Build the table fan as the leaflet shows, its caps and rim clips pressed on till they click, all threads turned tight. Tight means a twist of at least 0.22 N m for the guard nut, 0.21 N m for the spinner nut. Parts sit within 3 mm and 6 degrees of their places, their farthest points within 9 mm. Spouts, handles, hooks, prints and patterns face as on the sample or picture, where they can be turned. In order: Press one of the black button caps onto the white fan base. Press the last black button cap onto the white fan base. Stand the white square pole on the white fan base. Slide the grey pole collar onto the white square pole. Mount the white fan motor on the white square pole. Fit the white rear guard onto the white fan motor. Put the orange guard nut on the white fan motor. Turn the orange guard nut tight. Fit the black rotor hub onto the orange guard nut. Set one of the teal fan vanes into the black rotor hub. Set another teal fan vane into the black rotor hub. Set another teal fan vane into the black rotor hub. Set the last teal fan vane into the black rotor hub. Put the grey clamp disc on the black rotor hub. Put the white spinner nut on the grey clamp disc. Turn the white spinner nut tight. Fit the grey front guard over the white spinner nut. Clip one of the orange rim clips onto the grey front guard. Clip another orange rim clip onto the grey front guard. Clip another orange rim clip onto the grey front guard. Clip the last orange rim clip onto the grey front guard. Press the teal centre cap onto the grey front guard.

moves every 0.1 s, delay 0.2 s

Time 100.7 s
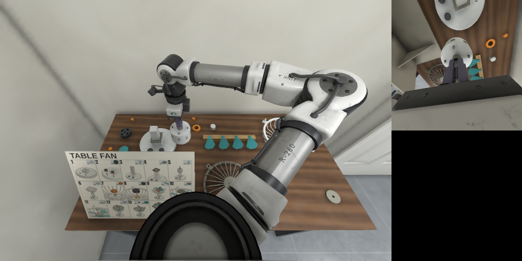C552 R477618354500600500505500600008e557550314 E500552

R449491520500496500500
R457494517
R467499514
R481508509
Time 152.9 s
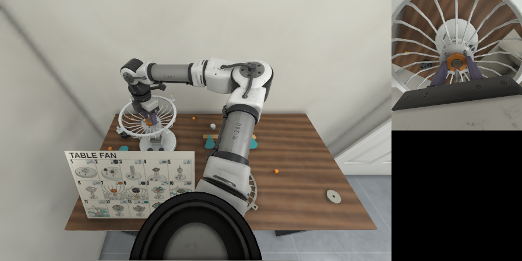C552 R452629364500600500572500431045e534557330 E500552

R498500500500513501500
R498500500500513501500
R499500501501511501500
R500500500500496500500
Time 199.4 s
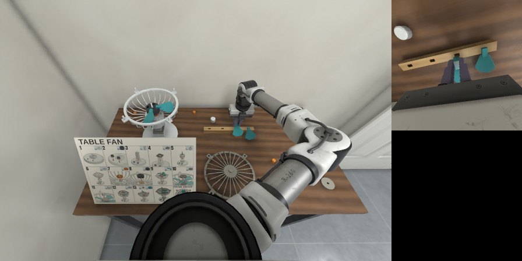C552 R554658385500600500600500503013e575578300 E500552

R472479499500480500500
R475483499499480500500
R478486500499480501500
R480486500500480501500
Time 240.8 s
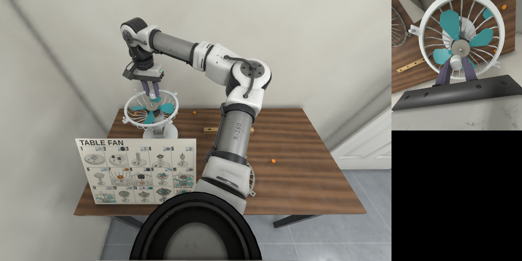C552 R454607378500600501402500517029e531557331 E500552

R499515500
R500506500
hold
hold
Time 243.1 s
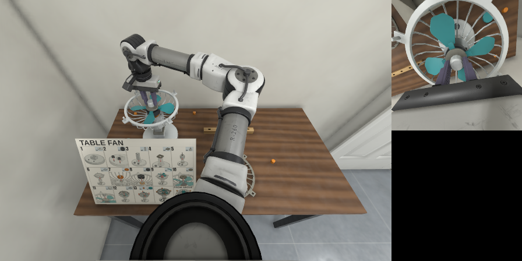C552 R453616378500600500401500517029e531562332 E500552

R500500500500542499500
R501500500500553500500
R501500500500555500500
R500500500500555500500
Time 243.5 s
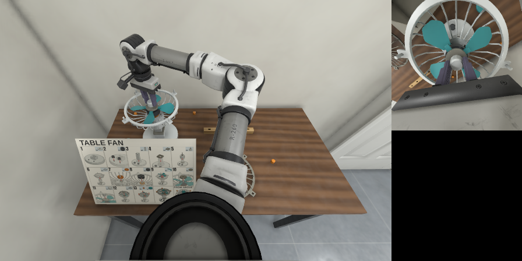C552 R453616378500600500421500561029e530560332 E500552

R500500500500555499500
R500500500500555500500
R500500500500555500500
R500500500500555500500
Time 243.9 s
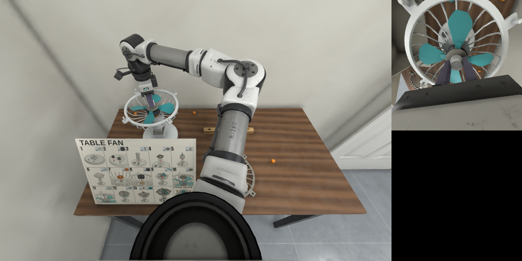C552 R453616378500600500486500599029e530557332 E500552

R500500500500555500500
R500500500501556500500
R500500500501556500500
R500500501500555500500
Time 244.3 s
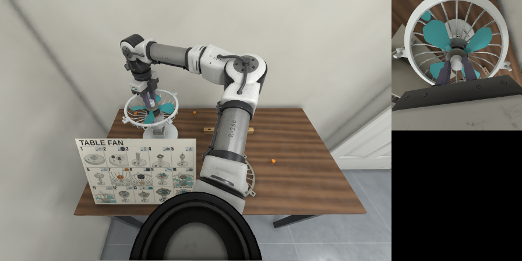C552 R453616378500600500560500580029e529553331 E500552

R500500501501555500500
R500500501501555500500
R500500500501555500500e499493498
R500500501501555500500
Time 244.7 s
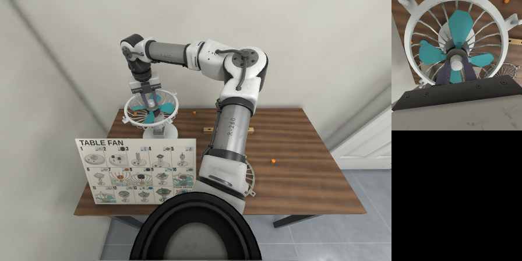C552 R453616378500600499600500506029e528549330 E500552

R500500501501556500500e501501500
R500500501501556500500
R500500501501555500500e500498499
R500500500501555500500e501503501
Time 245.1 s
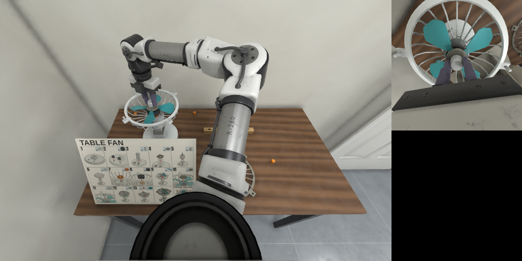C552 R453616378500600499575500433029e528548329 E500552

R500500500501555500500
R500500501501556500500e500496499
R500500501501552500500
R500500501501534500500
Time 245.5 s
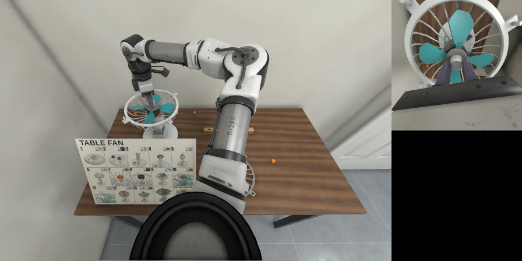C552 R453617378500600500506500400029e528548329 E500552

hold
hold
hold
R500500500501500500510
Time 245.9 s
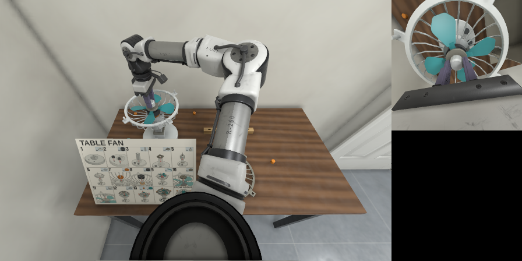C552 R453617378500600500486499401029e528546329 E500552

R500500500501500500509
hold
hold
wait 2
R501500500500488500500
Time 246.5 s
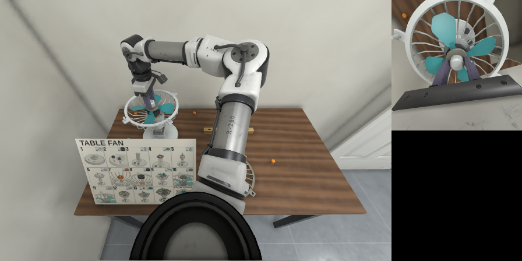C552 R453617378500600500486500401038e528546329 E500552

R501500500500466500500
R500501500499450500500
R499501500499443500500
R500500500500442500500
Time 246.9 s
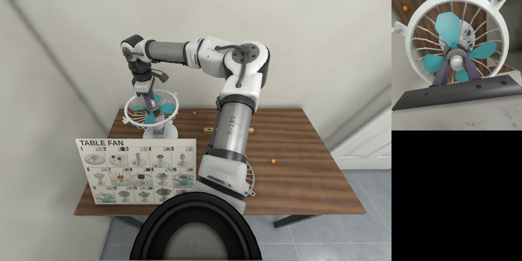C552 R453617378500600500526500403038e529549329 E500552

R500499500501442500500
R500500500500443500500
R499500500500443500500
R500501500500442500500
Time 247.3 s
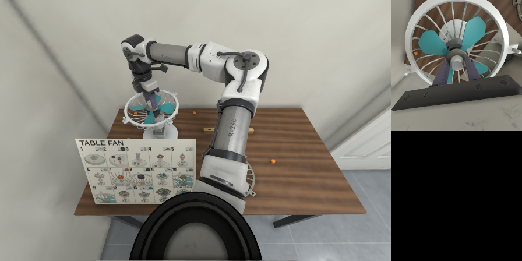C552 R453617378500600500583500444038e529553331 E500552

R500500500500442500500
R500500500500442500500
R500500500500442499500
R500500500500442500500
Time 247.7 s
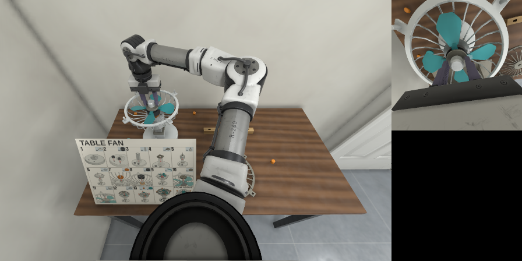C552 R453617378500600500598500521038e530557332 E500552

R500500500500443500500
R501500500500443500500
R500500500500442500500
R499500500499442500500
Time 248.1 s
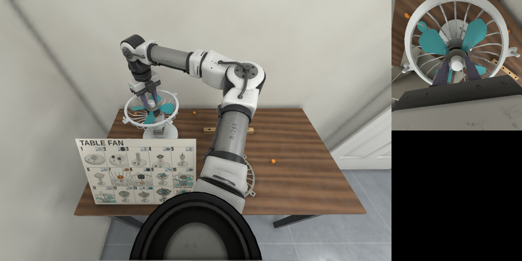C552 R453617378500600500543500590038e530560332 E500552

R500500500500442500500
R500500500500443500500
R500500500500443500500
R500500500500442500500
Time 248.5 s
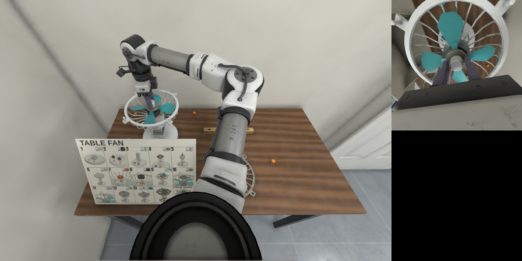C552 R453617378500600500463500593038e531562332 E500552

R500500500500442499500
R500500500500442499500
R499500500500442500500
R500500500499443500500
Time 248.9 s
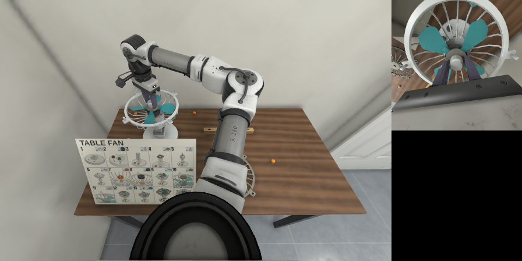C552 R453617378501600501407500537038e530564333 E500552

R501500500499443500500
R500500500500442500500
R500501500500442500500
R500500500500454500500
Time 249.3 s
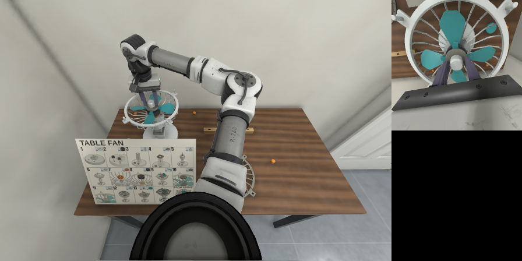C552 R453617378500600500409500458038e531566333 E500552

R500500500500476500500
hold
hold
R500500500500501500462
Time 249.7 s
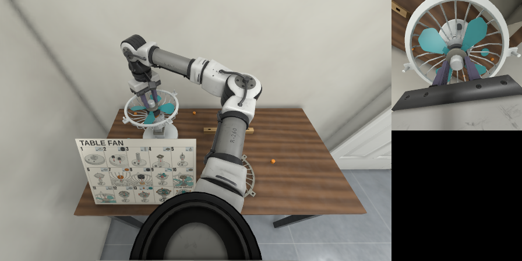C552 R453617378500600500434500425038e531567333 E500552

hold
hold
hold
hold
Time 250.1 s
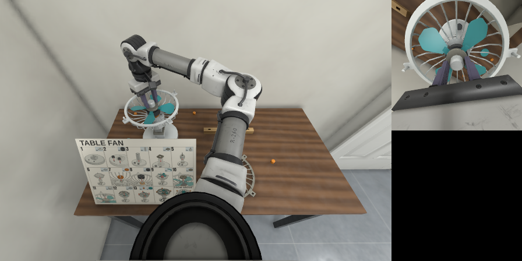C552 R453617378500600500434500425038e531567333 E500552

hold
hold
hold
R500500500500512500500
R500500500500533500500
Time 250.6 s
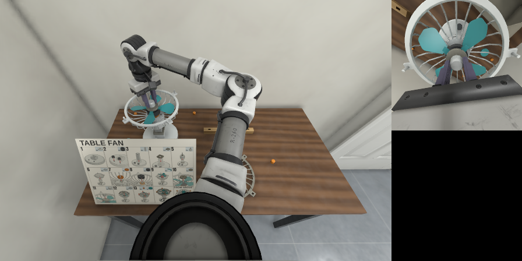C552 R453617378500600500434500425029e531567333 E500552

R500500500500550500500
R500500500500557500500
R500500500500558500500e499498500
R500500500500558500500
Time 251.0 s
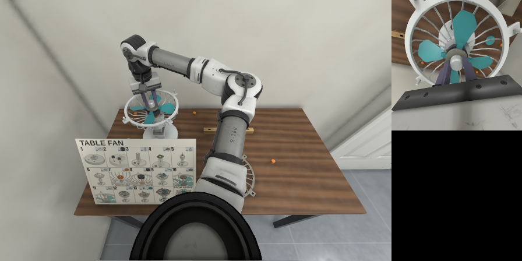C552 R453617378500600500401500486029e531565333 E500552

R500500500500558500500
R500500500501558500500
R500500500501558500500
R500500501501557500500
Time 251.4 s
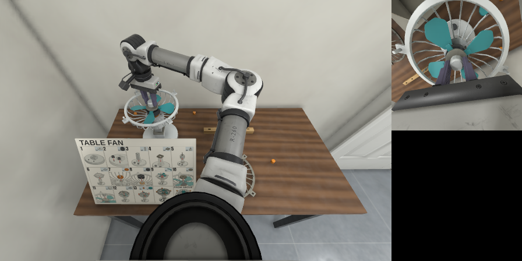C552 R453617378500600500422500562029e530564333 E500552

R500500501501557500500e501497499
R500500501501558500500
R500500501501558500500
R500500501501558500500
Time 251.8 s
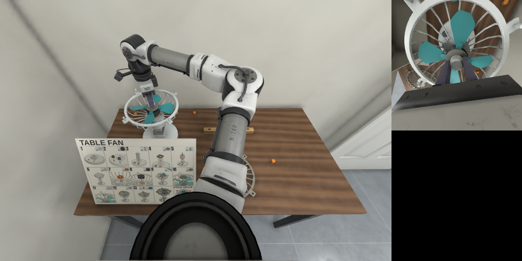C552 R453617378500600499491501600029e530562333 E500552

R500500501501558500500
R500500501501558500500
R500500500501558499500
R500500500501558499500
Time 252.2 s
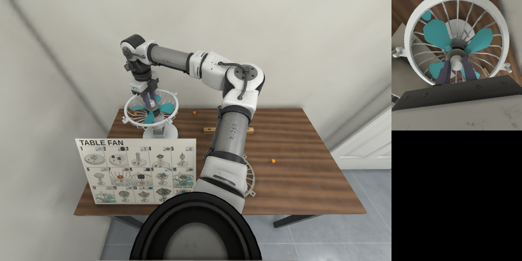C552 R453617378500600499567501575029e530559332 E500552

R500500501501558499500e500493498
R501500501501557500500
R501500501501557500500
R500500500501558499500
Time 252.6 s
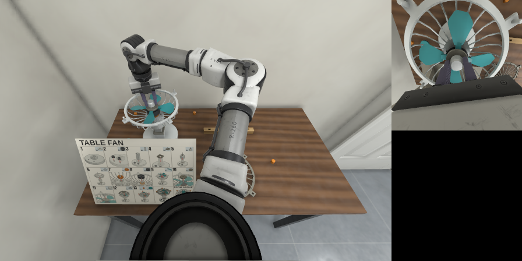C552 R453617378500600499599500513029e530556331 E500552

R500500500500558499500
R500500500500558499500
R500500500500558500500
R500500500500558500500e498492498
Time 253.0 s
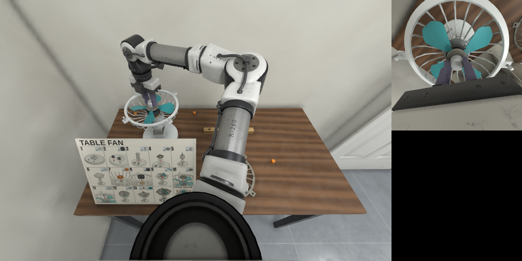C552 R453617378500600500577500437029e529552330 E500552

R500500500500558500500
R500500500500558500500
R500500500500545500500
R500500500500524500500
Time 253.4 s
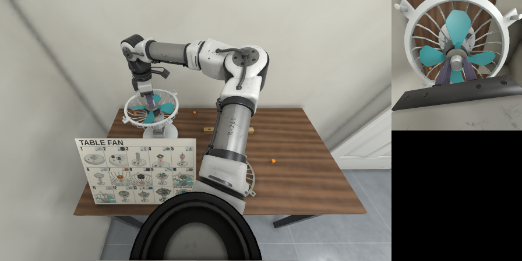C552 R453617378500600500507500400029e528548329 E500552

hold
hold
hold
R500500500500500500510
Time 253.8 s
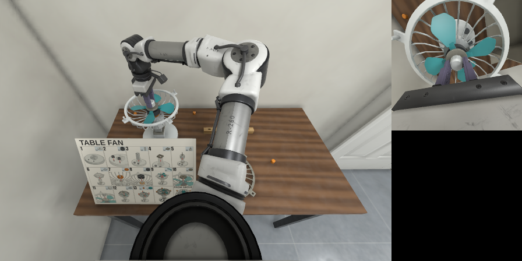C552 R453617378500600500486500401029e528546329 E500552

hold
hold
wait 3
R500500500500487500500
R500500500500466500500
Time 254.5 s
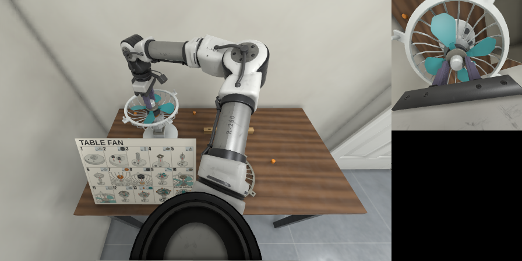C552 R453617378500600500486500401039e528546329 E500552

R500500500500449500500
R500500500500443500500
R501501500500443500500
R500500500500443500500
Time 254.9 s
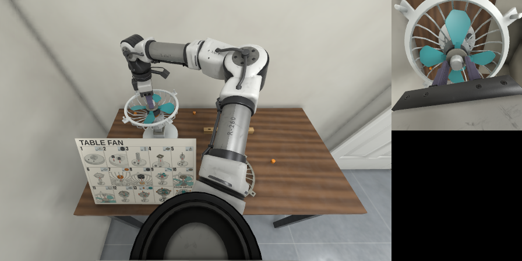C552 R453617378500600500545500411039e529550330 E500552

R500500500500442500500
R499500500500442500500
R500501500500442499500
R500500500500442500500
